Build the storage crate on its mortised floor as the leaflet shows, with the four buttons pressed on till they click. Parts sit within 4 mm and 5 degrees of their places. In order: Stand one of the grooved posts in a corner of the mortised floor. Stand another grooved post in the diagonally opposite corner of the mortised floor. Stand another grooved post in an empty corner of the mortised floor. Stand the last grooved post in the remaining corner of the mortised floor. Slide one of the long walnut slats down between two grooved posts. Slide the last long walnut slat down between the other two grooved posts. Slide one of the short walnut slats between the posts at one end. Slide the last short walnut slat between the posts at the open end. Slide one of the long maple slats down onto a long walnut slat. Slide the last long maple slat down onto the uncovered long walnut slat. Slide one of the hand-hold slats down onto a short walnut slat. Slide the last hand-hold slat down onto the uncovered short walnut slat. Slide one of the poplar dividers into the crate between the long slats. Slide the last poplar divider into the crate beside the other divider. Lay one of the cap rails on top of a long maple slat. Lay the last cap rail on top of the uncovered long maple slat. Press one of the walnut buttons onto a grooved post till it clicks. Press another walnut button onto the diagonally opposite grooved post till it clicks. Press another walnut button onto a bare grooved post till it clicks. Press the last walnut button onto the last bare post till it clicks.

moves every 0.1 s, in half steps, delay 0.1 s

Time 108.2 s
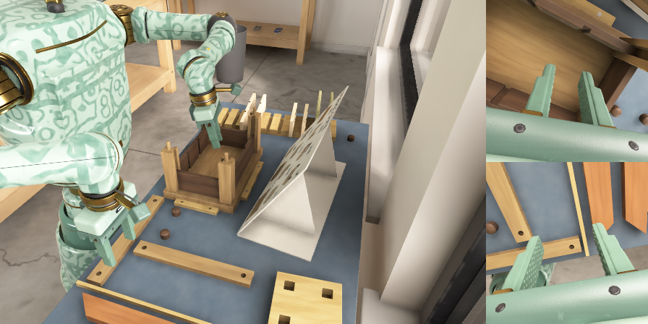C537 R439635358500600500469500405056e371569334 L481634456521598499499499400027e481576531

L522480620502450501500
L523484618502450501500
L525490617503448502500
L528498617503448502500
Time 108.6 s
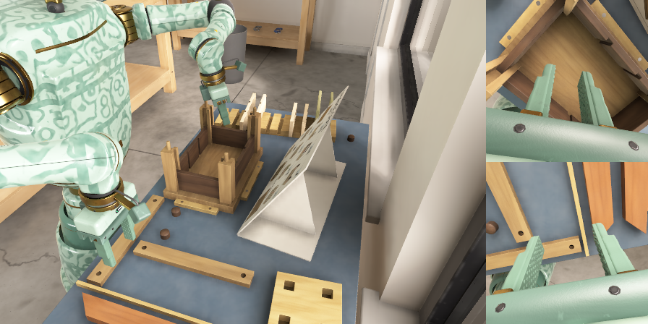C537 R439635358500600500469500405056e371569334 L485630478520598505529499404027e478572547

L532502619503446499500
L531506616503448499500
L531506616503448499500
L531508616502450501500
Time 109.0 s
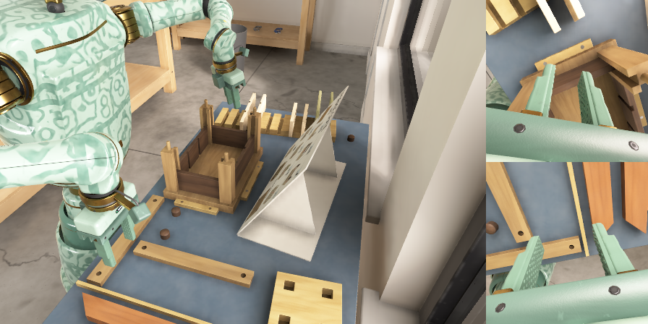C537 R439635358500600500469500405056e371569334 L492631505516598513565500424027e468571570

L531508616500450500500
L532508615501452498500
L532510615503454499500
L530512614503458499500
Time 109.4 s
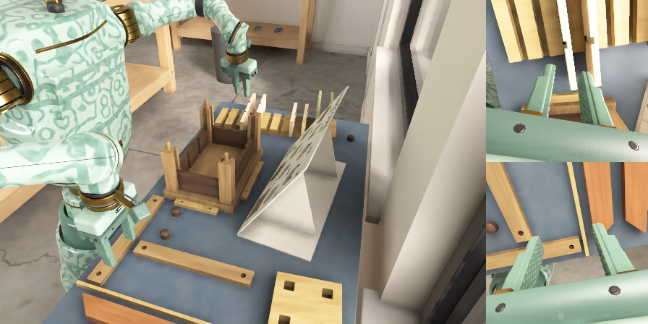C537 R439635358500600500469500405056e371569334 L498632525511598517585499448027e460573580

L530514611502462501500
L527516601502468501500
L523520585501478498500
L516520559501488498500
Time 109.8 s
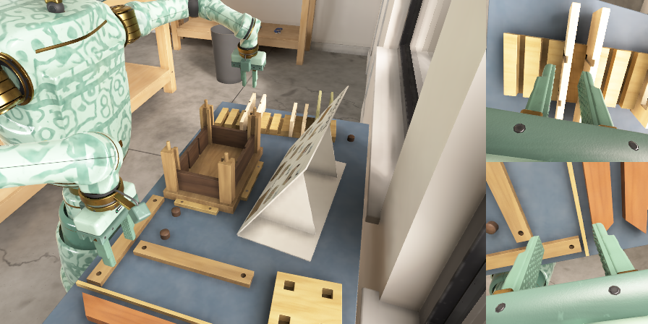C537 R439635358500600500469500405056e371569334 L504635548505598519596501473027e451575589

L510518533
L506512513
L501506503501500498500
hold
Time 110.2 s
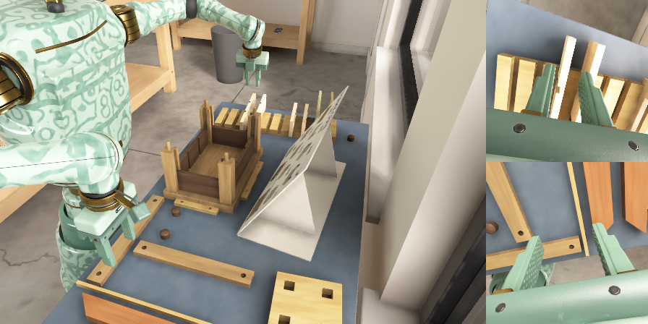C537 R439635358500600500469500405056e371569334 L507639557504598520598500479027e448577591

hold
hold
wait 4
L498512499
L500530500
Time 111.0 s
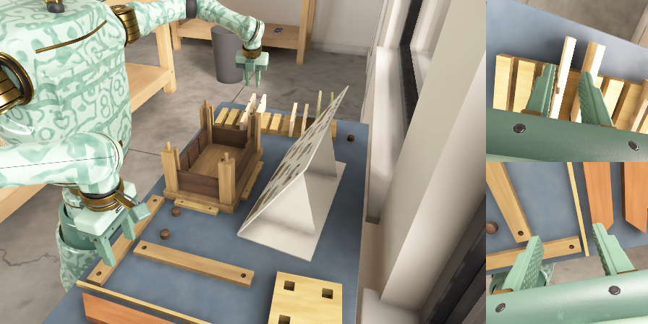C537 R439635358500600500469500405056e371569334 L507639556505598520598500479027e448577591

L500550500
L500562500
L499558502
L499546502
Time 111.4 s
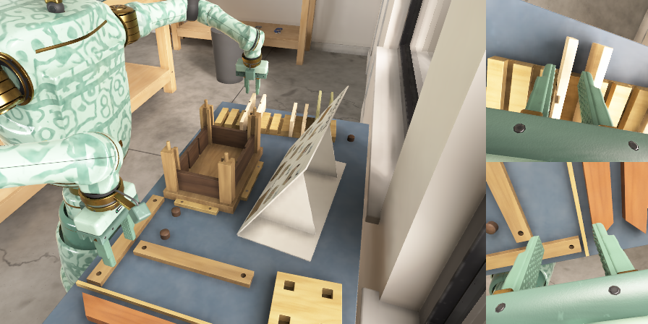C537 R439635358500600500469500405056e371569334 L507650556504598521598500479027e450580589

L500530500
L500520500
hold
hold
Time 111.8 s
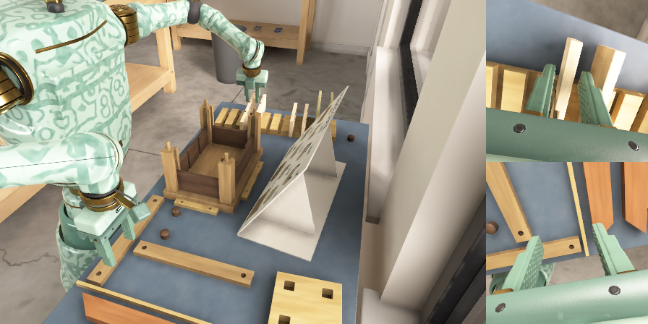C537 R439635358500600500469500405056e371569334 L507656556504598520598500479027e451581589

hold
L500500500
L500500500498500499473
hold
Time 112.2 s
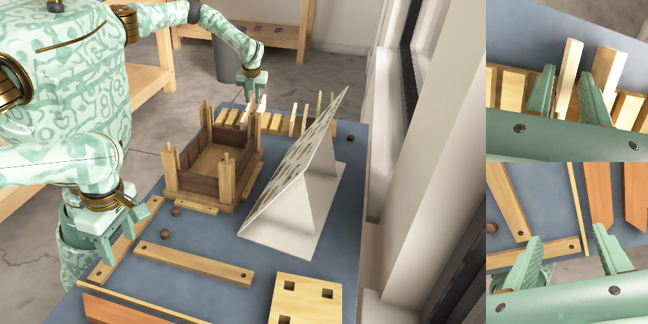C537 R439635358500600500469500405056e371569334 L507657556505598520598500479011e451582589

L497498501500500500500
hold
L498496499
L500484500
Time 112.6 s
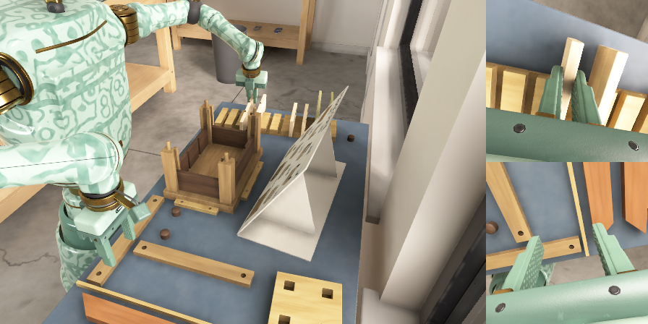C537 R439635358500600500469500405056e371569334 L507657556505598520598499479011e450581589

L500466500
L500448500
L498438499
L498448499
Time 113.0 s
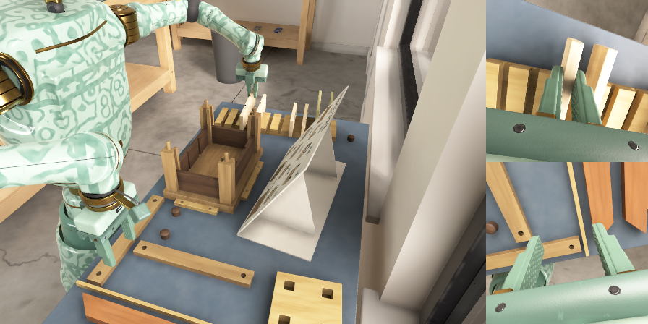C537 R439635358500600500469500405056e371569334 L507647556505598520598499479011e449579590

L500464500
L500484500
hold
hold
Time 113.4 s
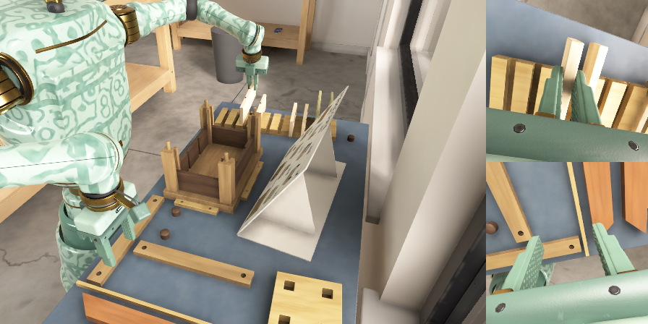C537 R439635358500600500469500405056e371569334 L507643556505598520598500479011e449578590

L498484499500506500500
L497464493500516500500
L488440478497532501500
L478424461497548501500
L468422443500560500500
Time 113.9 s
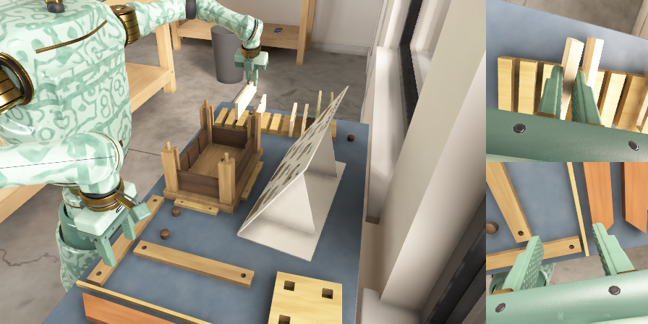C537 R439635358500600500469500405056e371569334 L505634554508598518593499463011e447576592

L463428430500568500500e505478496
L457438419499572502500
L454444414499576502500
L454452414499576502500
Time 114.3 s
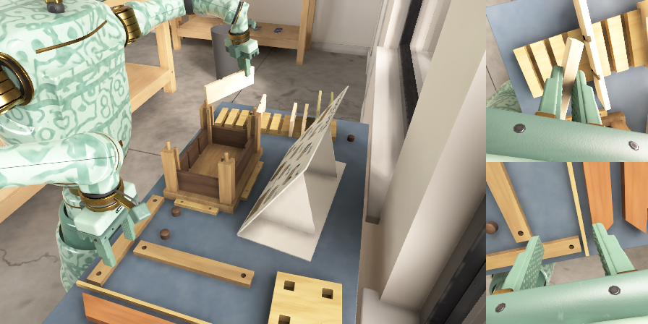C537 R439635358500600500469500405056e371569334 L499622541516598514569499428011e447573591

L456456414499576502500
L459462413499578502500
L462464413499578502500
L463470411499578502500
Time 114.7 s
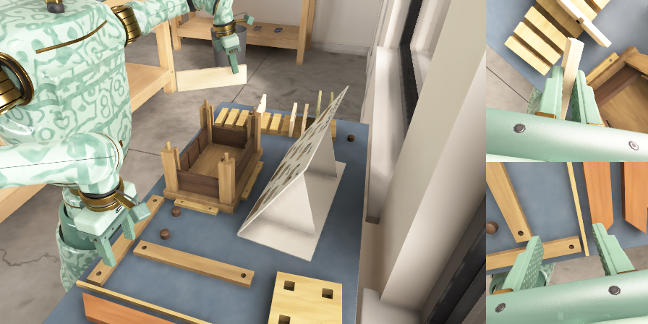C537 R439635358500600500469500405056e371569334 L489612521521598503514500401011e454569586

L463474411499578502500
L460478411499578502500
L457478412499576502500e541486448
L456478411497576501500e541488445
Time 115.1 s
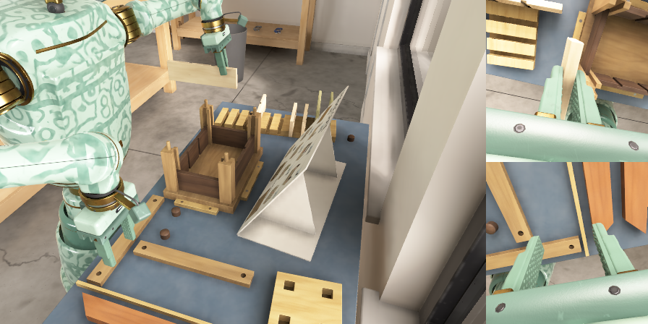C537 R439635358500600500469500405056e371569334 L482607505520598493466500406011e460567579

L454478410497578501500e541490441
L454482410499578502500
L452482409499578502500
L450482405499576502500
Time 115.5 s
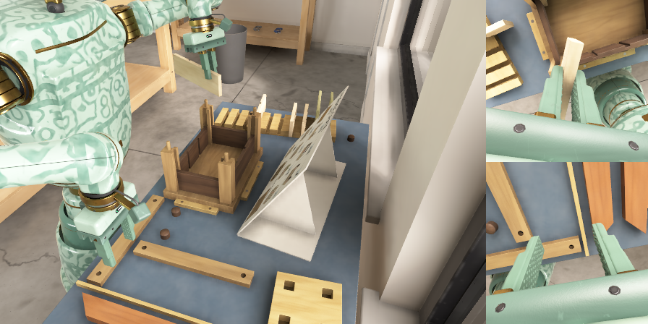C537 R439635358500600500469500405056e371569334 L472602484512598483417500444011e472565562

L449484404499574502500
L445490402499574502500
L445496402497572501500
L446508404498564499500
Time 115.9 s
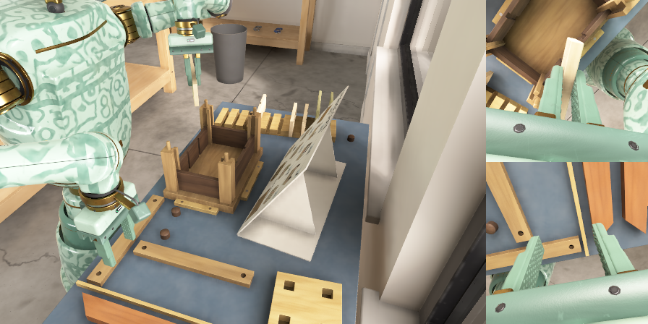C537 R439635358500600500469500405056e371569334 L463600467502598479401500488011e478566546

L450522412498556499500
L463540437500538500500
L479550462499520502500
L491544485
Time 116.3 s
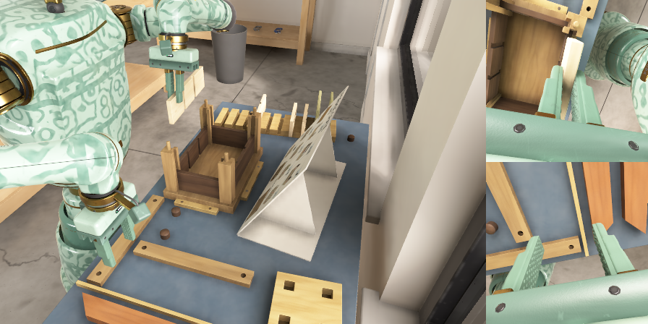C537 R439635358500600500469500405056e371569334 L453605448494598480404500529011e481574524

L497528498
L499514502
hold
hold
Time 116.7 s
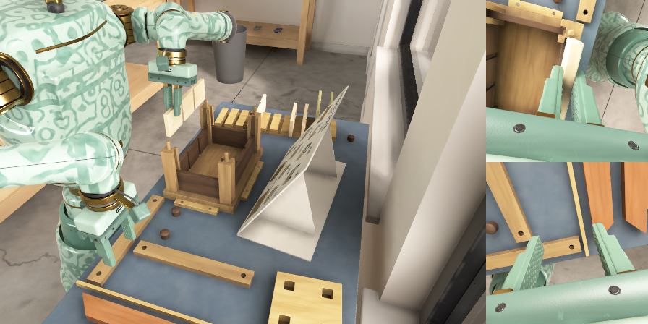C537 R439635358500600500469500405056e371569334 L453611447493598479405500530011e481578524

L500498500501500498500
hold
L497500501
L498510503
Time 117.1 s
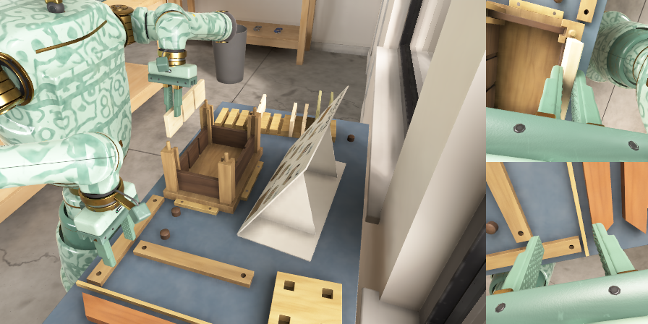C537 R439635358500600500469500405056e371569334 L453611447494598479405500530011e481578523

L499522504500502500500
L499528504
L501530503500500500500
L499526502
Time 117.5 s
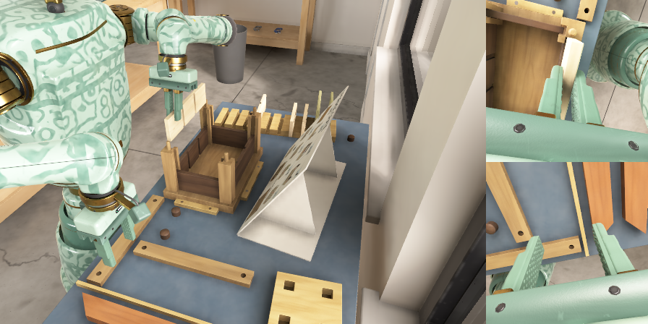C537 R439635358500600500469500405056e371569334 L453615448494598479405500531011e481581524

L499520502
L499514502
L500510500
hold
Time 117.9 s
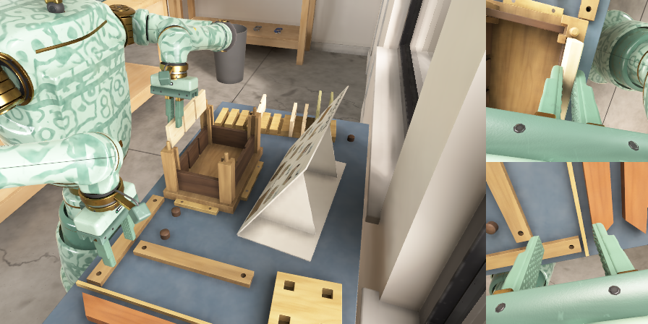C537 R439635358500600500469500405056e371569334 L453620448494598479405500530011e481585525

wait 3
L499498502
hold
hold
L499514502
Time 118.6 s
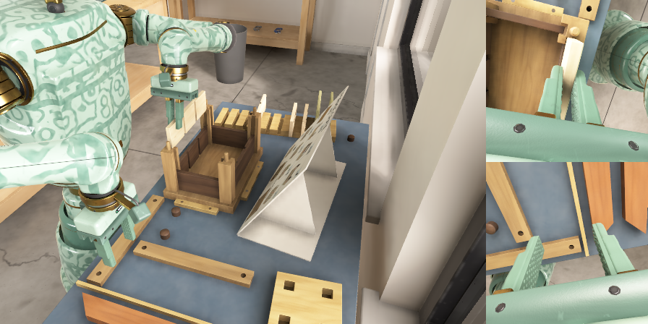C537 R439635358500600500469500405056e371569334 L453620448494598479405500530011e480586525

L499532502
L499548502
L499556502
L499550502500500500500
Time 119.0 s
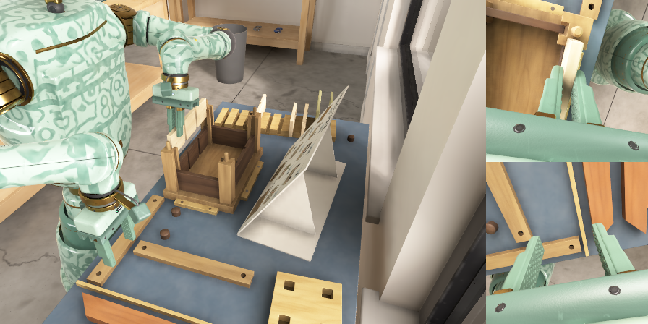C537 R439635358500600500469500405056e371569334 L453630448494598479405500530011e479593526

L497534501
L497522501
L499514502
L499508502
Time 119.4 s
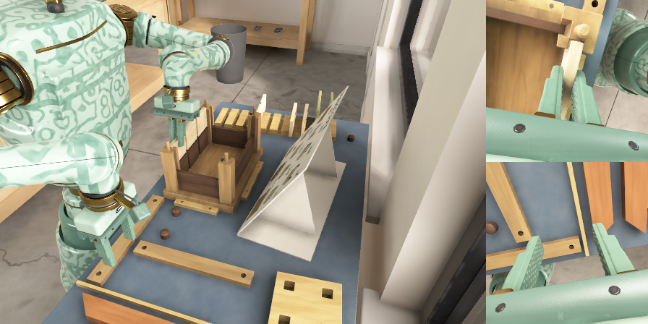C537 R439635358500600500469500405056e371569334 L453635448494598479405500531011e478597526

hold
hold
hold
L499498502500500500516
hold
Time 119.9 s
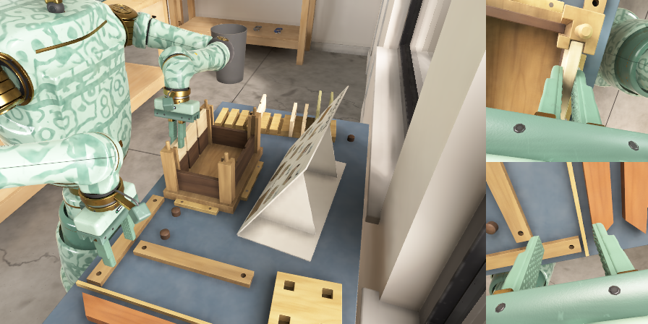C537 R439635358500600500469500405056e371569334 L453636448494598479405500531023e478598526

hold
hold
L500492500
L500476500
L502458501500496500500
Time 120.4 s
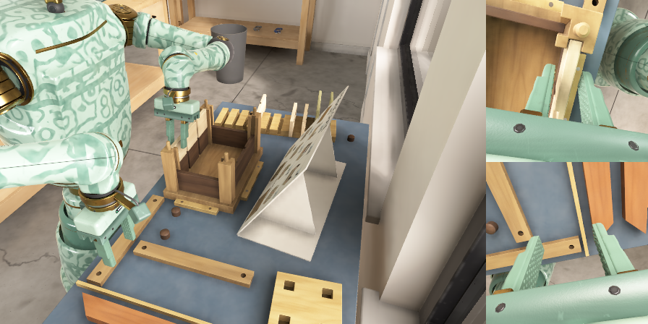C537 R439635358500600500469500405056e371569334 L453635448494598479405500531027e479596526

L504444505500488500500
L516436523500472500500
L534436551500452500500
L550446576500438500500
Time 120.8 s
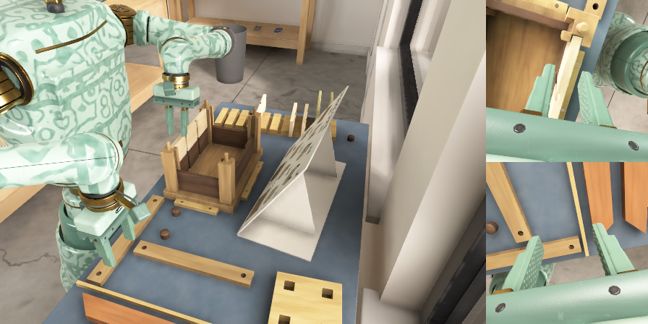C537 R439635358500600500469500405056e371569334 L455623451497598478401500517027e480584532

L560458590500428500500
L564472592502422501500
L562482591502420501500
L560490590503420499500
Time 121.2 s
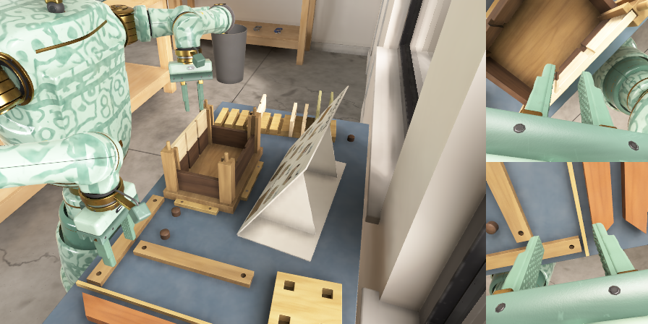C537 R439635358500600500469500405056e371569334 L466616467506597479404500473027e478576548

L558498591503420499500
L556506590503418499500
L555512587501418498500
L554514586501420498500
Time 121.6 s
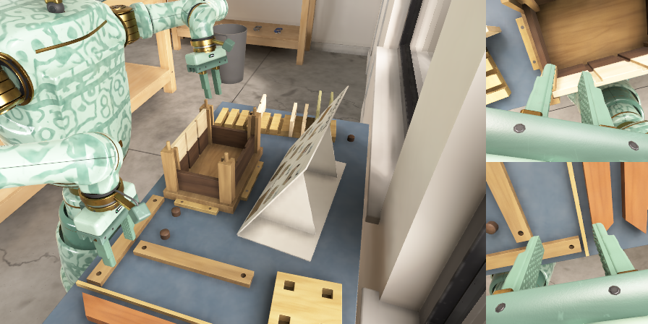C537 R439635358500600500469500405056e371569334 L478615485516598486434500425027e471572565

L551514586502420501500
L549514585502420501500
L549514585503420499500
L551514586501420498500
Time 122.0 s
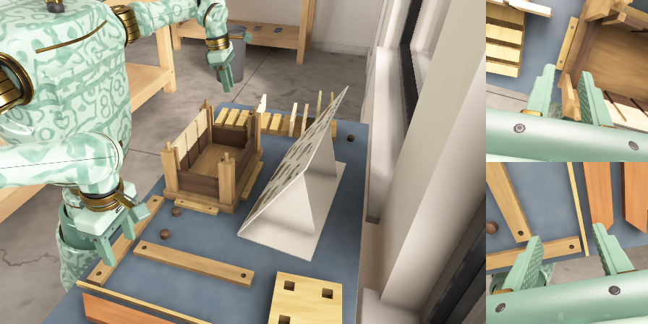C537 R439635358500600500469500405056e371569334 L488618503521598496486499401027e464571575

L551514586501420498500
L550518588503420499500
L550520591503420499500
L551522594501422498500
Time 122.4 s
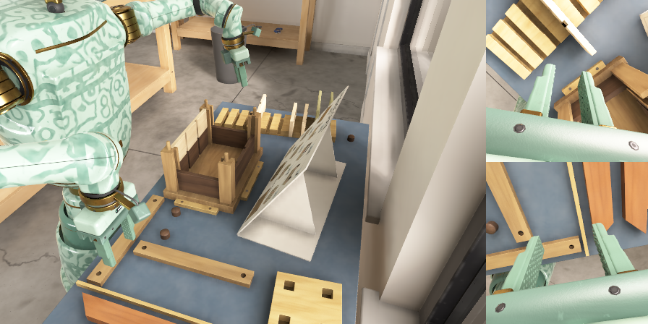C537 R439635358500600500469500405056e371569334 L500622523518598510549500413027e457572583

L553524595501422498500
L553530595503424499500
L551538594503428499500
L544544582501442498500
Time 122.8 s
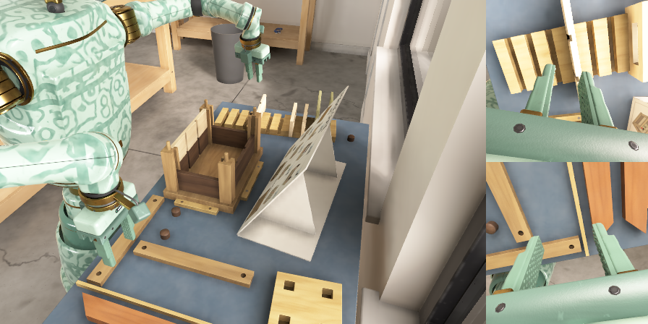C537 R439635358500600500469500405056e371569334 L511627542510598518588500452027e455574585

L535548564501456498500
L524544540501472498500
L512536518
L503522507
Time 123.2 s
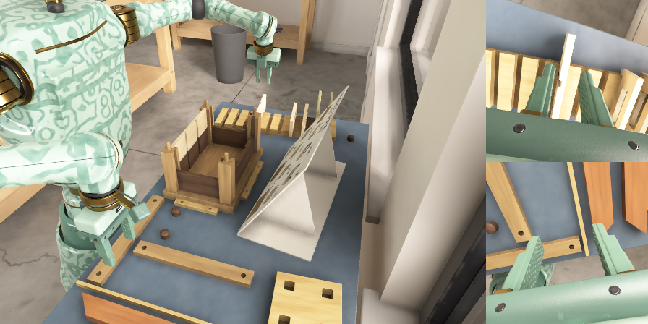C537 R439635358500600500469500405056e371569334 L517637554504598520598500479027e456577584

L499508502
hold
hold
hold
hold
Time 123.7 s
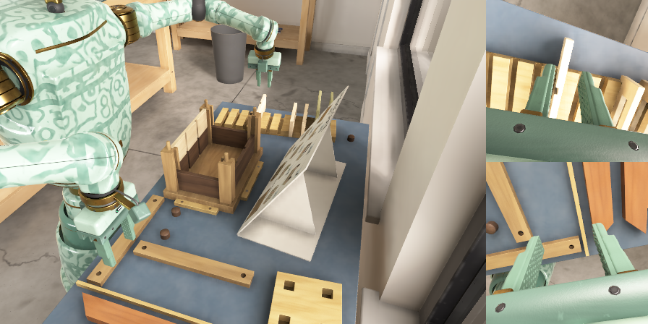C537 R439635358500600500469500405056e371569334 L517639554505598521598500479027e456578584

L498514499
L498532499497500501500
L498554499
L498564499
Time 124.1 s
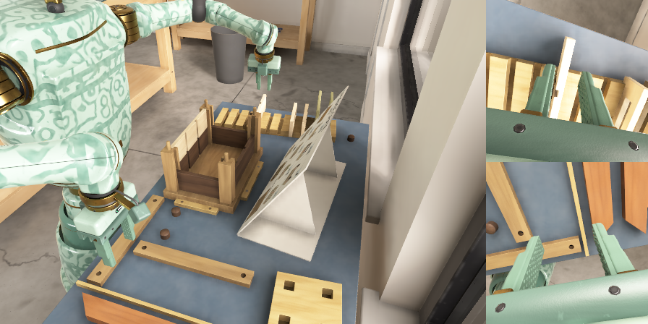C537 R439635358500600500469500405056e371569334 L517643554504598520598500479027e456579584

L498558499
L498546499
L497532501
L497522501
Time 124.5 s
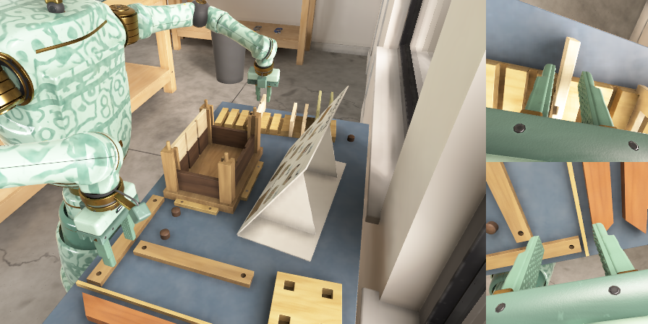C537 R439635358500600500469500405056e371569334 L517655554504598520598500479027e457583583

L498510499
hold
hold
L499498502500500500473
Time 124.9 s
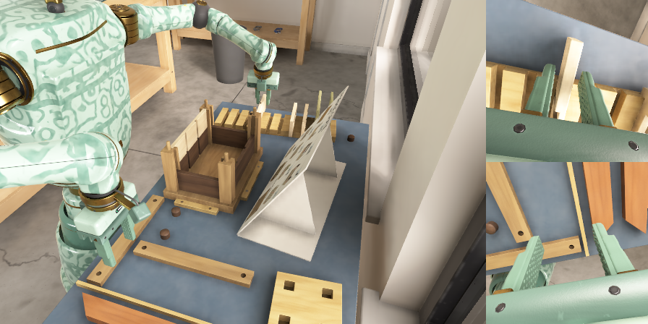C537 R439635358500600500469500405056e371569334 L517657554504598520598500479027e457584583

hold
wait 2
L500496500
L500484500
L500466500
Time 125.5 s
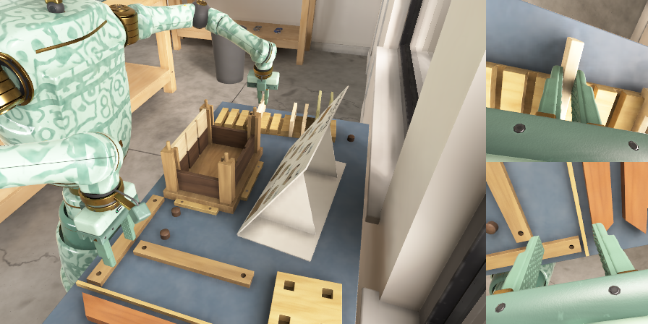C537 R439635358500600500469500405056e371569334 L517656554504598520598500479011e457583583

L498448499
L498438499
L500448500e498476503
L500466500
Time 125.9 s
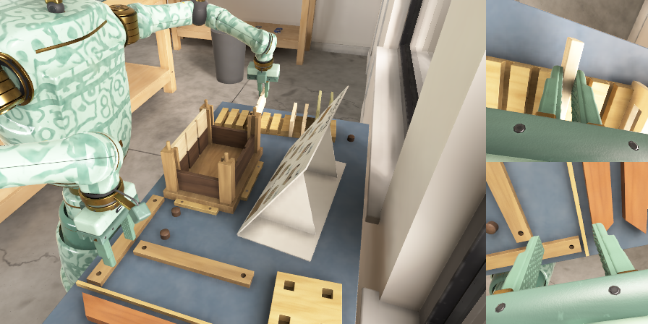C537 R439635358500600500469500405056e371569334 L517646554505598520598499478011e456579584

L500482500
hold
hold
hold
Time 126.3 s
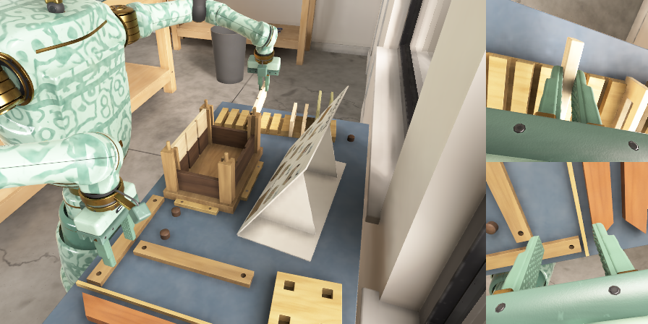C537 R439635358500600500469500405056e371569334 L517643554504598520598500479011e456578584

L494488491
L487474480
L476456460498502499500
L466444442
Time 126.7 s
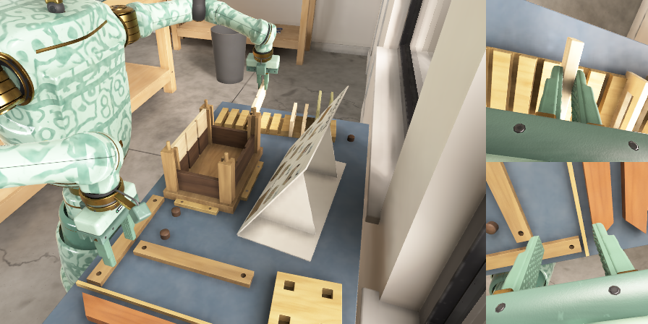C537 R439635358500600500469500405056e371569334 L515638550505598520598499478011e456577584

L461436429500504500500
L461436421501504503500
L461434417501506503500
L465434415499506502500
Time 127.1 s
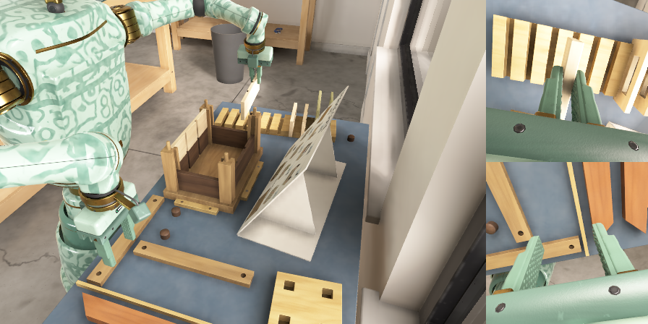C537 R439635358500600500469500405056e371569334 L508627537506598520597499476011e458573582

L472436415
L477438411499504502500
L484442408500506500500
L491444405
